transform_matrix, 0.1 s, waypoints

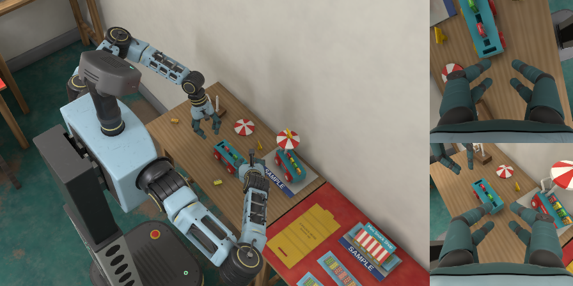R 422 -182 154, 44 63 -64, 82 -57 0, 26, tips 19 -21 131, 19 21 131, -19 21 131, -19 -21 131. L 435 63 91, 0 -38 -93, -94 32 -12, 32, tips 19 24 131, 19 -24 131, -19 -24 131, -19 24 131. Base. Camera -230 -840 1578, 35 46 -81, 78 -63 -2
right matrix: 0.368 0.819 0.441 0.422 0.528 -0.574 0.626 -0.182 0.766 0.002 -0.643 0.154; gripper: 0.026; thumb: 0.019 -0.021 0.131; index: 0.019 0.021 0.131; middle: -0.019 0.021 0.131; ring: -0.019 -0.021 0.131
left matrix: -0.342 -0.940 -0.004 0.435 -0.871 0.318 -0.375 0.063 0.354 -0.124 -0.927 0.091; gripper: 0.032; thumb: 0.019 0.024 0.131; index: 0.019 -0.024 0.131; middle: -0.019 -0.024 0.131; ring: -0.019 0.024 0.131
base: 0.000 0.000 0.000

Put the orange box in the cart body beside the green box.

right matrix: 0.366 0.820 0.441 0.423 0.523 -0.573 0.631 -0.182 0.770 0.000 -0.638 0.153
left matrix: -0.486 -0.873 -0.022 0.427 -0.848 0.478 -0.231 0.125 0.212 -0.094 -0.973 0.078; gripper: 0.031; index: 0.019 -0.023 0.131; ring: -0.019 0.025 0.131
